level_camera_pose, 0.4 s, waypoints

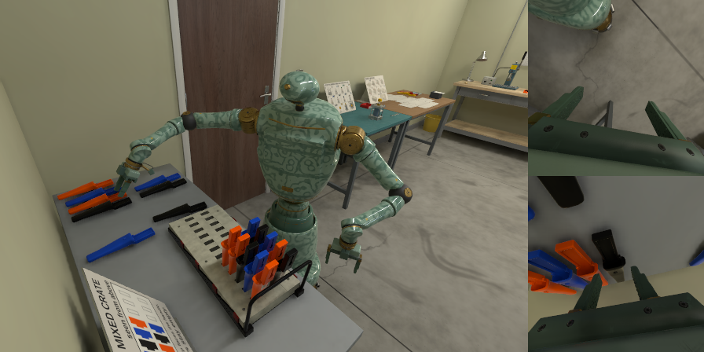R -599 673 985, -44 82 -38, 64 -1 -77, 52. L 386 888 814, 0 100 0, 92 0 -39, 110. Base. Camera 1515, 3 49 87, 100 -6 0
R350668496456582462564499423052 L596722453500600500592500461110 B500500500

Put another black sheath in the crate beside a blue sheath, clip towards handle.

R348670497455581462565500424052
